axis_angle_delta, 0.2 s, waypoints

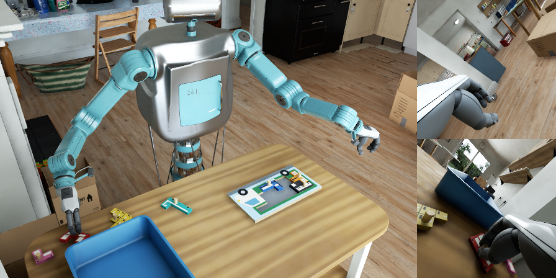R 364 -610 831, 31 -8 -95, 92 -24 32, 4, tips 16 37 124, 21 55 125, 4 57 125. L 634 449 895, -6 22 -97, -33 -92 -19, 25, tips 15 -27 124, 22 -67 125, 4 -67 126. Base. Camera 1288 -710 1706, -71 46 -54, 54 84 0

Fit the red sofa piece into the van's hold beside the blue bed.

right position: 0.0 0.0 0.1; gripper: 0.0; thumb: 0.1 0.7 -0.2; index: 0.0 -0.3 -0.1; middle: 0.0 -0.2 -0.1
left rotation: 0.95 -0.25 -0.18 0.1; gripper: 2.5; thumb: 0.0 0.0 0.0; index: 0.0 0.1 0.0; middle: 0.0 0.1 0.0
